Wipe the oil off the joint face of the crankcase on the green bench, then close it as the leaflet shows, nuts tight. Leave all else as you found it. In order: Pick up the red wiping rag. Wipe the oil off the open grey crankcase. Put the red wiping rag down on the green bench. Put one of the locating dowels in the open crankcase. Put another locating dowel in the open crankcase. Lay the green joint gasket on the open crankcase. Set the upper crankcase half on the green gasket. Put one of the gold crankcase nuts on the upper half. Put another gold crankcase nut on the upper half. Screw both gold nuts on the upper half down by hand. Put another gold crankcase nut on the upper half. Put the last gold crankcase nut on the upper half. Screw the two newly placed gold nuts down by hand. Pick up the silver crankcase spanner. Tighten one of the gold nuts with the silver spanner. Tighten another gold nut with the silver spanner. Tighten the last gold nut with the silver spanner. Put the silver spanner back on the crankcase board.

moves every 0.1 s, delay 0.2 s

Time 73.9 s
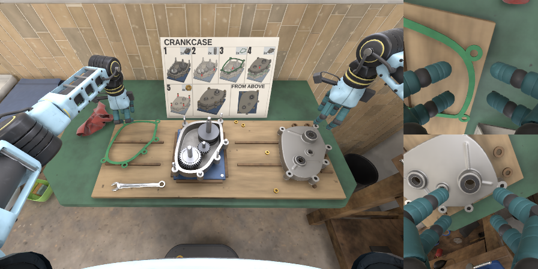C555 R595609343500600500552500586048t519468631i519532631m481532631r481468631e615566270 L427640367500600493483507598035t518526610i519474610m481475610r481525610e415574296 E500555

L499508500
L499509500m500499501
L499509500
L500510499
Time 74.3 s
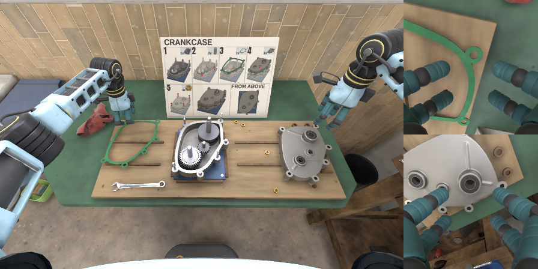C555 R595609343500600500552500586048t519468631i519532631m481532631r481468631e615566270 L427643367500600492483508598039t518528612i519472612m481473612r481527612e416574296 E500555

L499511499
L499510498
L500508499
hold
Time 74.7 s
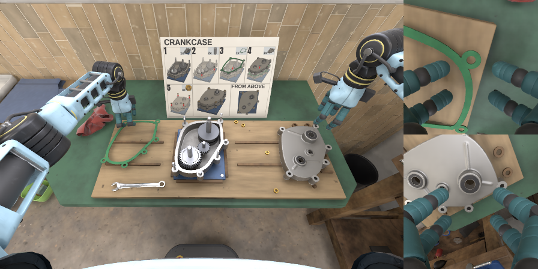C555 R595609343500600500552500586048t519468631i519532631m481532631r481468631e615566270 L427646368500600492483508598039t518528612i519472612m481472612r481528612e419575297 E500555

L500502500
L499500501
L499500501
hold
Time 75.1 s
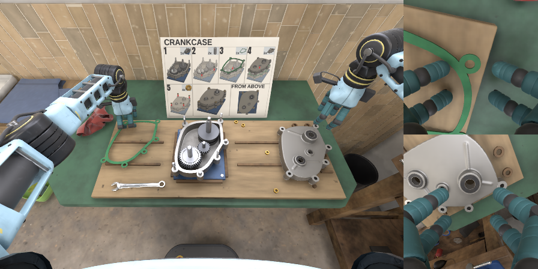C555 R595609343500600500552500586048t519468631i519532631m481532631r481468631e615566270 L427648368500600492483508598039t518528612i519472612m481472612r481528612e421575298 E500555

L499500499
hold
Lt500497498i500503498m500503498r500497498
hold
Lt500497498i500503498m500503498r500497498
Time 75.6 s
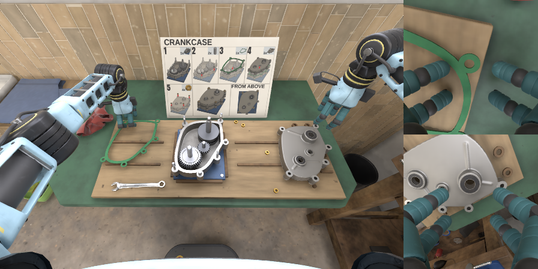C555 R595609343500600500552500586048t519468631i519532631m481532631r481468631e615566270 L427648369500600492483507598038t518527612i519473612m481472612r481527612e422575298 E500555

Lt500497498i500503498m500503498r500497498
Lt500497499i500503499m500503499r500497499
Lt500496499i500504499m500503499r500496499
Lt500495500i500505500m500505500r500495500
Lt500495500i500505500m500505500r500495500
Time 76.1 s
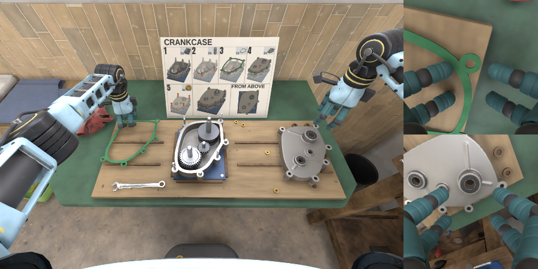C555 R595609343500600500552500586048t519468631i519532631m481532631r481468631e615566270 L427648369500600493483507598030t518523609i519477609m481476609r481523609e422575298 E500555

Lt500495500i500505500m500505500r500495500
Lt500495500i500505500m500505500r500495500
Lt500495500i500505500m500505500r500495500
Lt501500500i500505500m500505500r500495500
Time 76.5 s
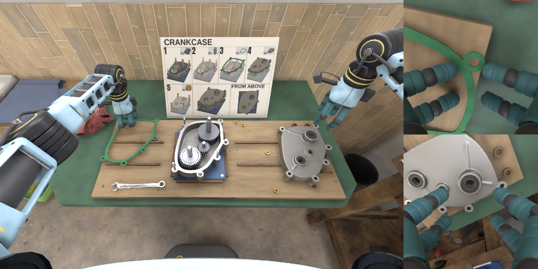C555 R595609343500600500552500586048t519468631i519532631m481532631r481468631e615566270 L427648369500600493483507598019t518517609i519482609m481482609r481518609e422575298 E500555

Li500506499m500505500r500495500
Li500506499m500505500r500495500
Li500507499m500505500r500495500
Lm500505500r500495500
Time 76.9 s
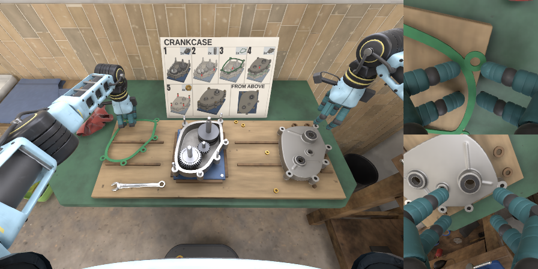C555 R595609343500600500552500586048t519468631i519532631m481532631r481468631e615566270 L427648369500600493483507598018t519518610i519484611m481488609r481512609e422575298 E500555

Li500507498m500505500r500500499
Li500507498m500505500r500500499
L499501498500500500500i500508498
hold
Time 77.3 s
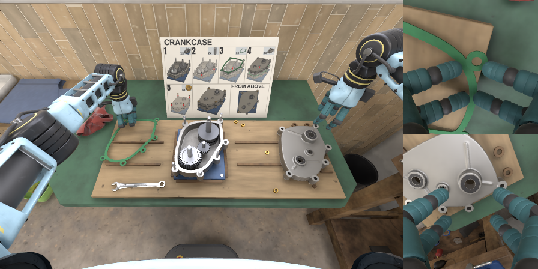C555 R595609343500600500552500586048t519468631i519532631m481532631r481468631e615566270 L427648369500600493482507598018t519518610i519484611m481493609r481511610e422575299 E500555

Lm500500499
Lt500498499i500508497
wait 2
Li500508497
Lt500498499
Li500504497
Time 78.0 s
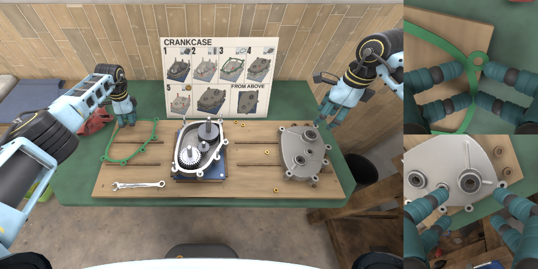C555 R595609343500600500552500586048t519468631i519532631m481532631r481468631e615566271 L427648369500600492482507598017t519519610i519486612m481494609r481512610e422575299 E500555

Lt500497498i500506495m500502499r500497498
Lt500495496i500509493m500504497r500494496
Lt500494496i500510493m500506496r500493495
hold
L500499498
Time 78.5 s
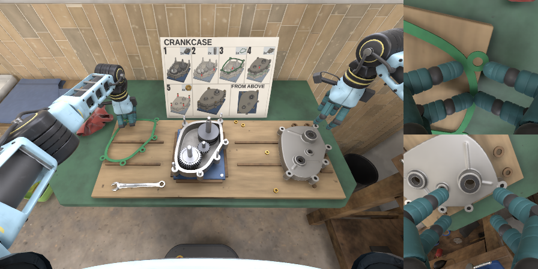C555 R595609343500600500552500586048t519468631i519532631m481532631r481468631e615566270 L427648369500600492482507598017t519519609i519485611m481497607r481511609e422575298 E500555

L500498498
L500497498
L499496498
L499495498
L499492498501500500500
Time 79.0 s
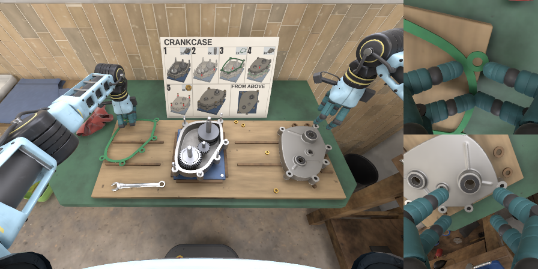C555 R595609343500600500552500586048t519468631i519532631m481532631r481468631e615566270 L427648369500600492482508598017t519519609i519485611m481498606r481510609e422574298 E500555

L500490498503500500500
L500488498504500500500
L499487498504500500500
L499486498504500500500
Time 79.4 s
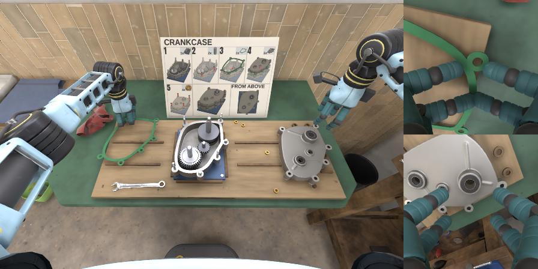C555 R595609343500600500552500586048t519468631i519532631m481532631r481468631e615566270 L427645369500600495482505598017t519519609i519485611m481498606r481510608e417575297 E500555

L500487498504500499500
L500491498
hold
hold
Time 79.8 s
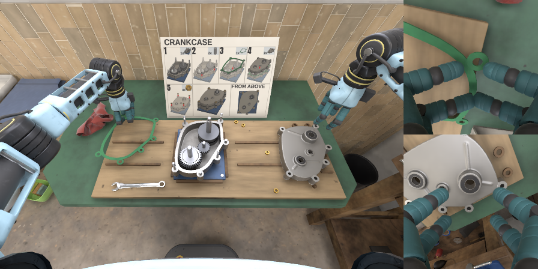C555 R595609343500600500552500586048t519468631i519532631m481532631r481468631e615566270 L427641369500600499482501598016t519519609i519486611m481498606r481509608e412575294 E500555

L499499498500500500500
hold
hold
hold
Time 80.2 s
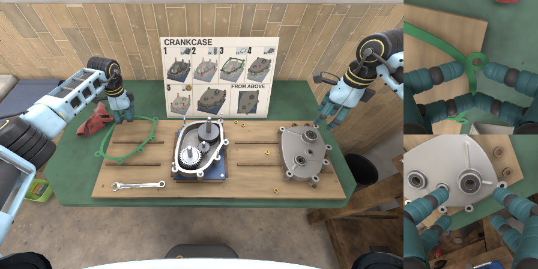C555 R595609343500600500552500586048t519468631i519532631m481532631r481468631e615566270 L427640369500600500482500598016t519519609i519486611m481498606r481509608e412575294 E500555

L501500495500499500500
L503500490500498500500e495506494
L504500485500497500500e490509490
L504500482500497500500
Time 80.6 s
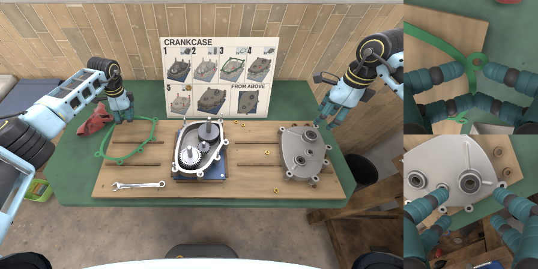C555 R595609343500600500552500586048t519468631i519532631m481532631r481468631e615566270 L427640368500600500481500598016t519519609i519486611m481498606r481509608e410575293 E500555

L504501480500497500500
L505501480500497500500
L505502480500497500500
L505502481500497499500
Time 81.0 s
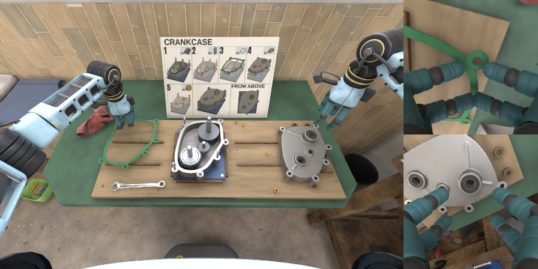C555 R595609343500600500552500586048t519468631i519532631m481532631r481468631e615566270 L429641362500600500478500597016t519519609i519486611m481498606r481509608e405578289 E500555

L504503484500497497500t500497499i500505497m500503498r500494496
L503505488501498495500i500503499m500504498
L501505493501499495500t500498503i500501504m500498503r500496501
L500504496t500498503
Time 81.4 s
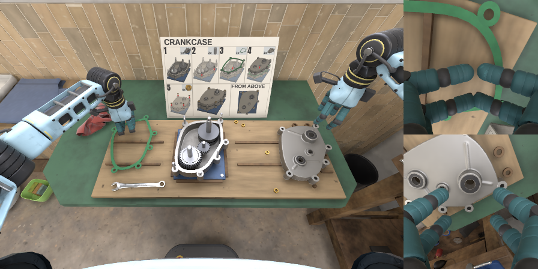C555 R595609343500600500552500586048t519468631i519532631m481532631r481468631e615566270 L430642357502600501474500597001t519513606i519496605m481498606r481509608e401580285 E500555

Lt500497502r500495500
Lt500496501r500495499
Lt500495500
L499499499500499500500t500508500i500486500m500486499r500511498
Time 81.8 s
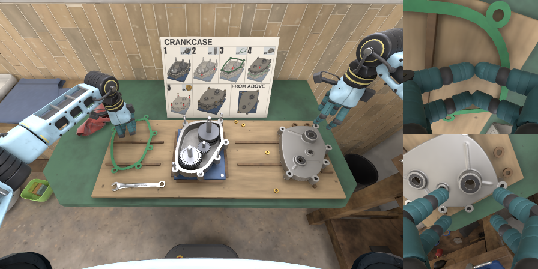C555 R595609343500600500552500586048t519468631i519532631m481532631r481468631e615566270 L431643356505600501474500597000t519510609i519496609m481495610r481508611e400580284 E500555

L496499500500496500500t500518502i500477503m500479502r500520501
L493498500500493501500m500480502
L490498501500490501500t500512502
L489498501500488501500
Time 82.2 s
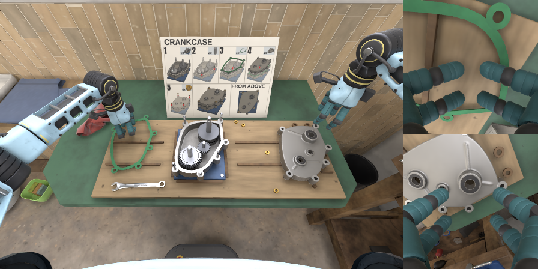C555 R595609343500600500552500586048t519468631i519532631m481532631r481468631e615566270 L429643356504600502469500595032t519525611i519476612m481477611r481524612e400580284 E500555

L488498501499488501500
L488498501499488501500i500499500
L489497502499488501500m500499500
L489497502500487501500
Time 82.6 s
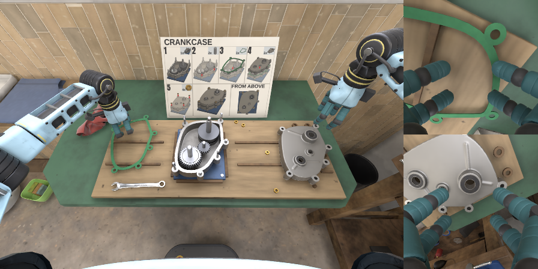C555 R595609343500600500552500586048t519468631i519532631m481532631r481468631e615566270 L426642357503600501458500591039t519528612i519473612m481473612r481527612e400580284 E500555

L488498502500487502500
L488498501500487502500
L488498501499488501500
L489498501499488501500
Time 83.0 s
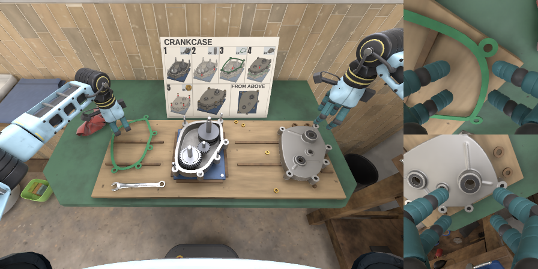C555 R595609343500600500552500586048t519468631i519532631m481532631r481468631e615566270 L422642358501600501444500583039t519528612i519473612m481473612r481527612e399579284 E500555

L490498501499490501500
L492498500500492501500
hold
hold
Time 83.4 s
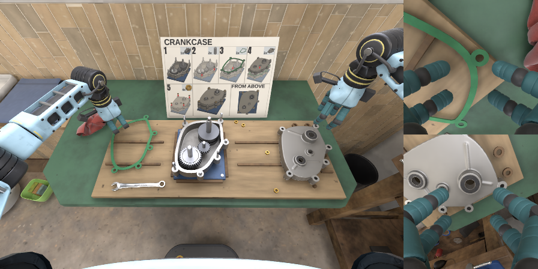C555 R595609343500600500552500586048t519468631i519532631m481532631r481468631e615566270 L418641359500600500434500575039t519528612i519473612m481473612r481527612e399579284 E500555

hold
L500504499
L500508499
L500511499500499500500
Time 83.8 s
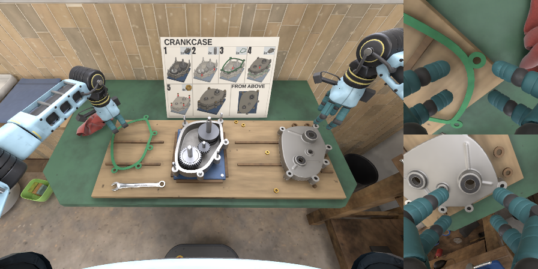C555 R595609343500600500552500586048t519468631i519532631m481532631r481468631e615566270 L418641359500600500433500574039t519528612i519473612m481473612r481527612e399579284 E500555

L500511498
L499510498
L499508499
L500507499
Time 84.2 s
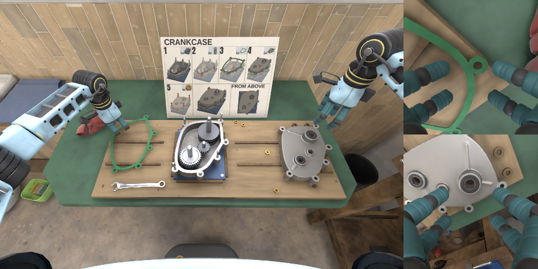C555 R595609343500600500552500586048t519468631i519532631m481532631r481468631e615566270 L418645358500600500432500574039t519528612i519473612m481473612r481527612e400580284 E500555

L500506499
hold
hold
hold
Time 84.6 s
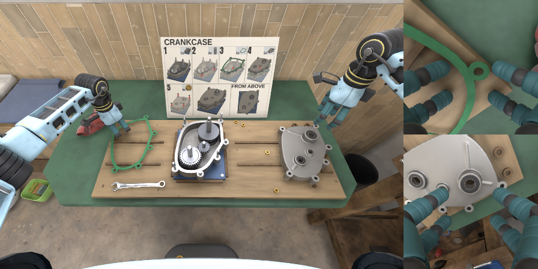C555 R595609343500600500552500586048t519468631i519532631m481532631r481468631e615566270 L418647359500600500432500574039t519528612i519473612m481473612r481527612e401580284 E500555

Lt500497498i500503498m500503498r500498498
hold
Lt500497498m500503498r500498498
Lt499497498i500503498m500503498r500497498
Lt500497499i500503499m500503499r500497499
Lm500504499r500497499
Lt500501500i500498500m500505500r500495500
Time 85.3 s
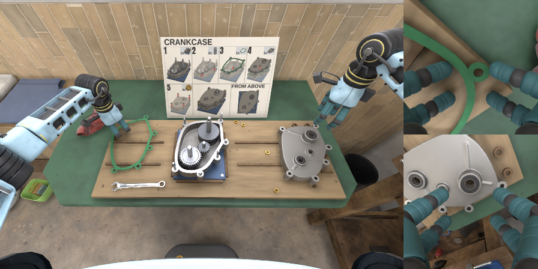C555 R595609343500600500552500586048t519468631i519532631m481532631r481468631e615566270 L418648359500600500432500574031t519524609i519476610m481476609r481524609e401581284 E500555

Lm500505500r500495500
Lm500505500r500495500
Lm500505500r500495500
Lm500505500r500495500
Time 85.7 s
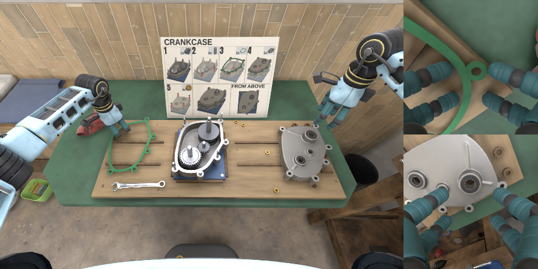C555 R595609343500600500552500586048t519468631i519532631m481532631r481468631e615566270 L418648359500600500432500574033t519524609i519475610m481482609r481519609e401581284 E500555

Lm500505500r500495500
Lm500505500r500495500
Lm500505500r500495500
Lm500505500r500495500
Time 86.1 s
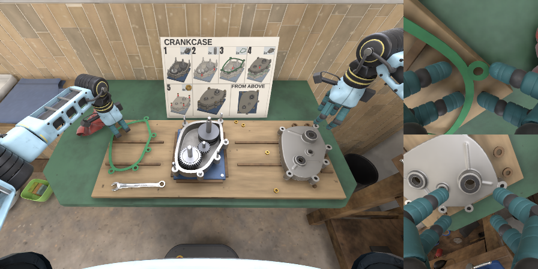C555 R595609343500600500552500586048t519468631i519532631m481532631r481468631e615566270 L418648359500600500432500574034t519525609i519475610m481487609r481513609e401581284 E500555

Lm500505500r500495500
Lt500499499i500502499m500501498r500499498
Lt500496498i500506497m500503497r500497497
Lt500495498i500507497m500504497r500496497
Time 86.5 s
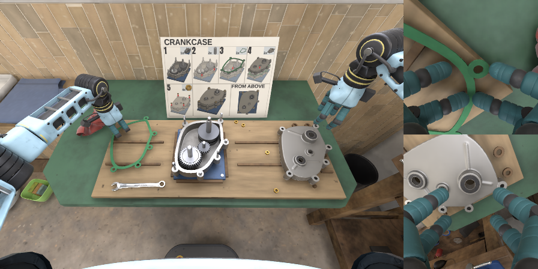C555 R595609343500600500552500586048t519468631i519532631m481532631r481468631e615566270 L418648359500600500432500574033t519524609i519475609m481492609r481509609e401581284 E500555

Li500507497m500505497r500495497
Lt500496499i500505498m500506497r500494497
hold
L500499499r500494496
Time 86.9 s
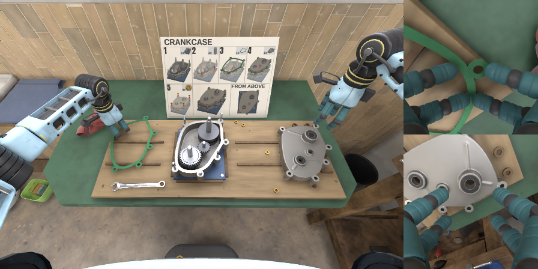C555 R595609343500600500552500586048t519468631i519532631m481532631r481468631e615566270 L418648359500600500432500574023t519520607i519481607m481492608r481509609e401581284 E500555

L500497499
L500495499m500506496
L500493499
L500489499
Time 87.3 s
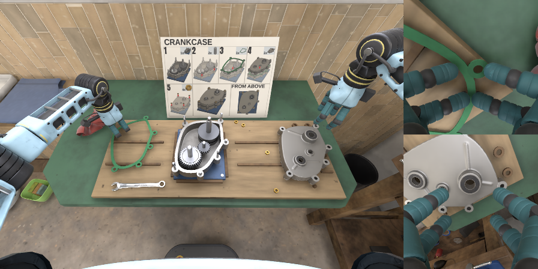C555 R595609343500600500552500586048t519468631i519532631m481532631r481468631e615566270 L418647359500600500432500574022t519520608i519481607m481492609r481509609e401580284 E500555

L500485499
L499482498
L499482498
L499485498
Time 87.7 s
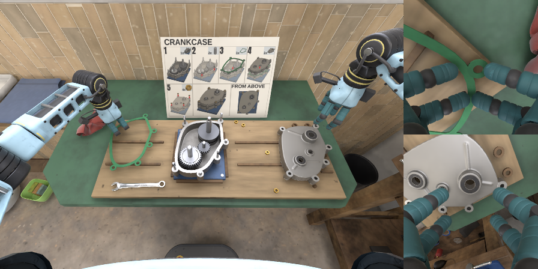C555 R595609343500600500552500586048t519468631i519532631m481532631r481468631e615566270 L418643359500600501432500574022t519520608i519481607m481492609r481509609e400579284 E500555

L500491499
hold
hold
hold
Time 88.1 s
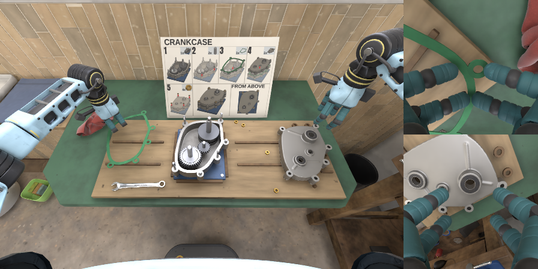C555 R595609343500600500552500586048t519468631i519532631m481532631r481468631e615566270 L418639359500600500432500574022t519520608i519481607m481492609r481509609e399578284 E500555

L500493499
L500485499
L500472499
L500463499
L499457498
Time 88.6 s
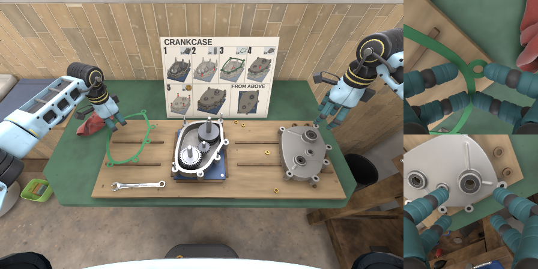C555 R595609343500600500552500586048t519468631i519532631m481532631r481468631e615566270 L418636359500600500432500574022t519520608i519481607m481492609r481509609e398576284 E500555

L500455499
L503454498499501500500
L509455499499502500500
L522461497500504500500
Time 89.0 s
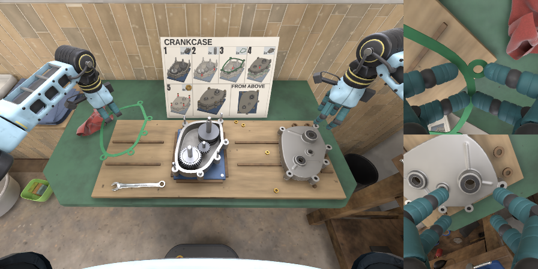C555 R595609343500600500552500586048t519468631i519532631m481532631r481468631e615566270 L418622359500600501432499574022t519520608i519481607m481492609r481509609e396572285 E500555

L535469496500506500500
L545481495500508500500
L551490495501509500500
L553497495501509499500
